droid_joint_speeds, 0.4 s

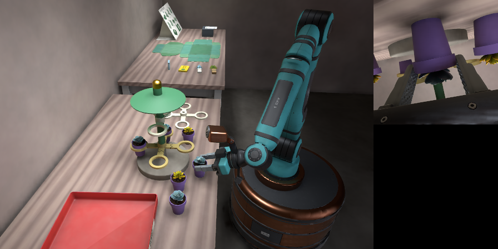R joints -42 -2 137 -85 63 130, 568 191 63, 79 -49 -37, 52 85 0, 57. Base. Camera 779 913 747, -18 -81 -56, -97 22 -1

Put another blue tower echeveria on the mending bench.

[-0.01, 0.00, 0.00, 0.01, 0.01, -0.01, 0.35, 0.000, 0.000, 0.000]
